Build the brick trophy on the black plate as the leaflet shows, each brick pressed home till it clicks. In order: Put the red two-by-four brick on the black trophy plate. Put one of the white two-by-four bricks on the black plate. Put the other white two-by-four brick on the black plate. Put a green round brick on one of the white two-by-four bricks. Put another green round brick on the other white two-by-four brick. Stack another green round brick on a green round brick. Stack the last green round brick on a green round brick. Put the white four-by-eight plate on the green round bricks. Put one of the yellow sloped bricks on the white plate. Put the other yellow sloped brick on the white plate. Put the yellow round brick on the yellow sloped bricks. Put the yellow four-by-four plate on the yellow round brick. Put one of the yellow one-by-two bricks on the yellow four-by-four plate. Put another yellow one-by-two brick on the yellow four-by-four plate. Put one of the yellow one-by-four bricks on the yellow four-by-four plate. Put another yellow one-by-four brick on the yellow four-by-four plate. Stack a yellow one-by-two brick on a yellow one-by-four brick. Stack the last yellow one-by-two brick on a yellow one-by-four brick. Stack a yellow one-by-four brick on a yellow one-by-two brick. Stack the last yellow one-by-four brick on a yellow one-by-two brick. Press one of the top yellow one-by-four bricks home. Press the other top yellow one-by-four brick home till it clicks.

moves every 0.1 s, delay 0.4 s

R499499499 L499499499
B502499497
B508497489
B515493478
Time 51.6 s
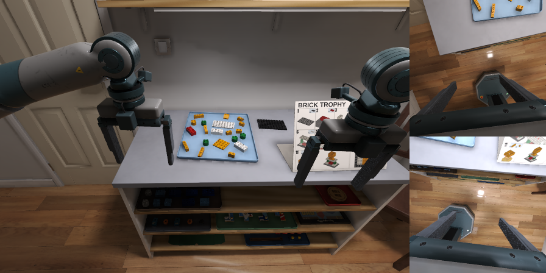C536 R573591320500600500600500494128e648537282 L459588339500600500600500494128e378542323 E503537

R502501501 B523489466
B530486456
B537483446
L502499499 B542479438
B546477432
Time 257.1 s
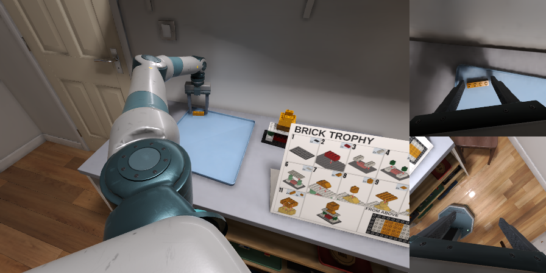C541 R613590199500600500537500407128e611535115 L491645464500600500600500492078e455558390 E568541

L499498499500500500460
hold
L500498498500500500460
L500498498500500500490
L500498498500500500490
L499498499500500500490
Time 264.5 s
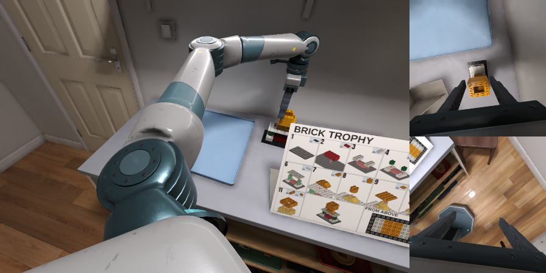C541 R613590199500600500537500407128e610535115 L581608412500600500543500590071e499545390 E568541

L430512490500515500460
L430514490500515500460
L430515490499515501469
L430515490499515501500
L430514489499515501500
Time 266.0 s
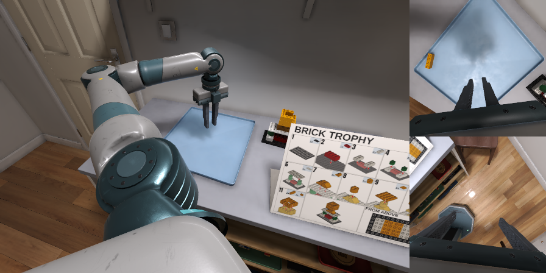C541 R613590199500600500537500407128e611535115 L499621403500600500589500545026e419562374 E568541

L432517490500515500500e459510451
L436519491500515500500e464508453
L448523492500515501500e473506462
L461524494500514501500e482506472
L478521496500512501500
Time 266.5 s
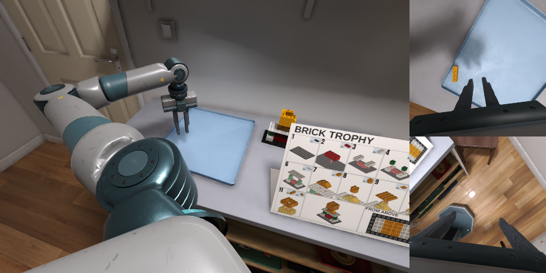C541 R614589199500600500537500407128e611535115 L472627400501600500596499527026e402567358 E568541

L489516498500508500500
L496509499500505500500
hold
hold
hold
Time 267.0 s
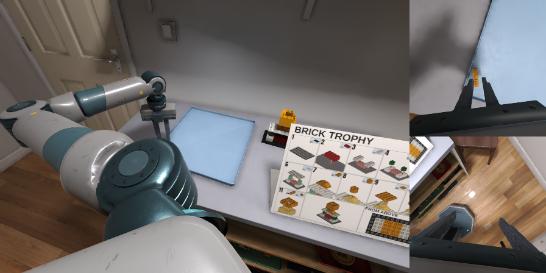C541 R614590199500600500537500407128e612535115 L454638398500600500600500505026e390570342 E568541

L500503499
L500507499
L499512499
L499514499
L499513499
L500510499
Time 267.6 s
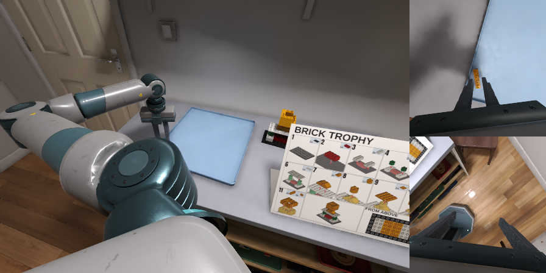C541 R614590199500600500537500407128e612535115 L454639398500600500600500503026e390571342 E568541

hold
L500502499
Le500505499
L499499499500500500474
hold
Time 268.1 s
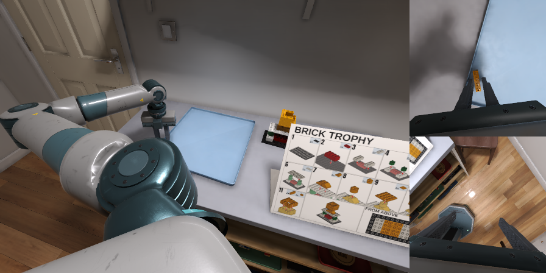C541 R614590199500600500537500407128e612535115 L454645398500600500600500504026e390571342 E568541

hold
hold
hold
hold
hold
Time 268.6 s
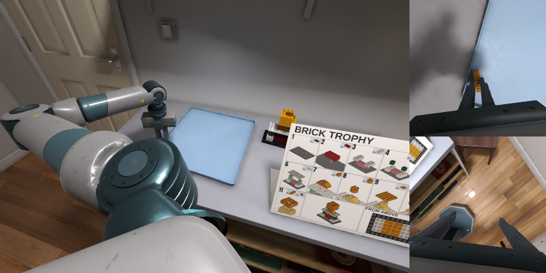C541 R614590199500600500537500407128e612535115 L454645398500600500600500504014e390572342 E568541

hold
L499499500
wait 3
L500489499
L502479499
L513469500501502500500
L528466501500504500500e512491521
L545468502500506500500e522491534
L557472503500506500500e533494544
L564476503500506500500e537491547
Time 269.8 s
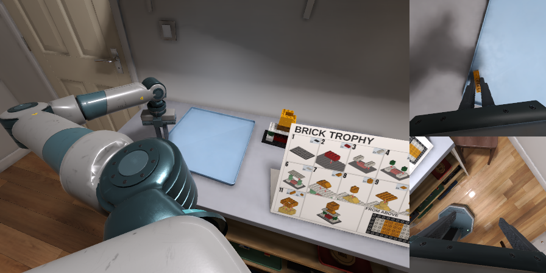C541 R614590199500600500537500407128e612535115 L455640398500600500600500503014e390570343 E568541

L567479504500506500500e543490549
L568481504500506500500e546488548
L568481504500506500500e551487547
L568481503500506499500e553488543
L568481503500506499500
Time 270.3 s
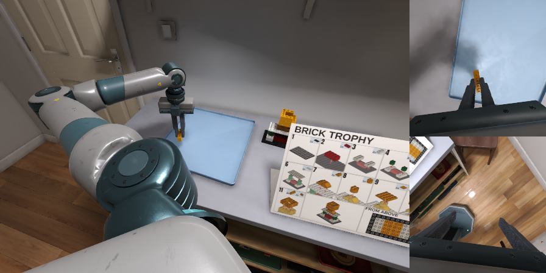C541 R614590199500600500537500407128e611535115 L478628399500600500600500494014e403566360 E568541

L568481503500506499500
L568481504500506500500
L568481503501506500500
L568481503501506499500
L568481503501506499500
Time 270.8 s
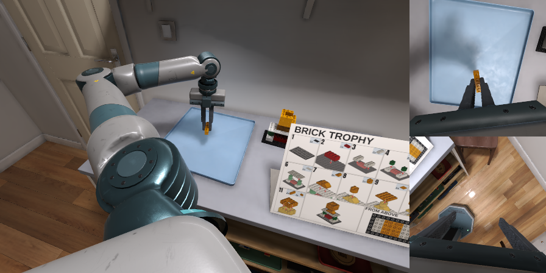C541 R614590199500600500537500407128e611535115 L508621401500600500599500485014e426560378 E568541

L568481504500506499500
L568481504500506499500
L568481503500506499500e568482511
L568480503501506499500
L568480504501505500500
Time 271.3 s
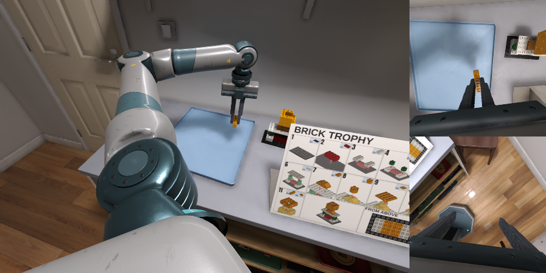C541 R613590199500600500537500407128e611535115 L537613403500600500597500477014e453553389 E568541

L568480504501505500500
L568482504501506500500
L567484503501506499500
L564488503501506499500e567487487
L553498502501506499500
